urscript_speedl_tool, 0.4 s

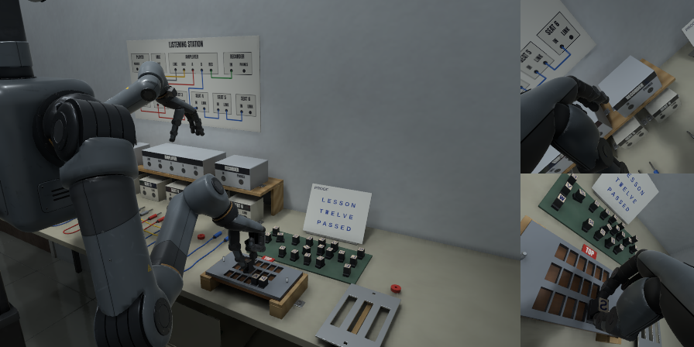R -36 500 823, 11 97 -22, 77 5 63, 6, tips 17 30 124, 25 61 125, 6 44 67, -13 41 59. L -248 261 1218, 0 100 0, -61 0 -79, 96, tips 17 13 122, 29 -106 123, 6 -107 125, -18 -107 121. Base. Camera 607, 0 31 95, 100 1 0

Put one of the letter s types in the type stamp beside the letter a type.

speedl(in_tool([0.008, 0.002, 0.034, 0.00, 0.00, 0.00]), a=5) # right
rq_move(255) # right
set_thumb([0.000, 0.000, 0.000]) # right
set_index([0.000, 0.000, 0.000]) # right
set_middle([0.000, 0.000, 0.000]) # right
set_ring([0.000, 0.000, 0.000]) # right
speedl(in_tool([0.000, 0.000, 0.000, 0.00, 0.00, 0.00]), a=5) # left
rq_move(0) # left
set_thumb([0.000, 0.000, 0.000]) # left
set_index([0.000, 0.000, 0.000]) # left
set_middle([0.000, 0.000, 0.000]) # left
set_ring([0.000, 0.000, 0.000]) # left
set_base([0.000, 0.000, 0.000])
